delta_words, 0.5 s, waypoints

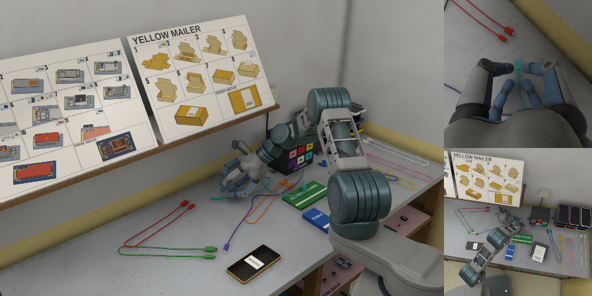R 9 808 1232, -69 72 -2, 49 49 72, 31, tips 0 -25 158, 25 0 158, 0 25 158, -25 0 157. Base. Camera 854, -1 47 88, 100 1 0

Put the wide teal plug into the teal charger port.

R left 15 down 11 tipaway 0 close 31t500520492i472500488m500472488r528500488 B500500500
